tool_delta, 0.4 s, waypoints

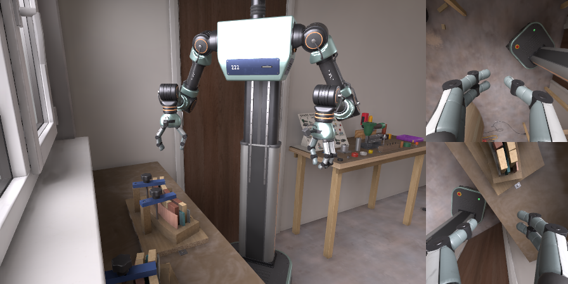R -181 303 1113, 0 100 0, -100 0 7, 69, tips 0 -44 145, 12 43 147, -12 42 147. L 373 303 886, 0 100 1, -33 -1 94, 23, tips 0 21 145, 12 -19 146, -12 -19 146. Base. Camera 1320, 0 25 97, 100 1 0

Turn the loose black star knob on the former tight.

done
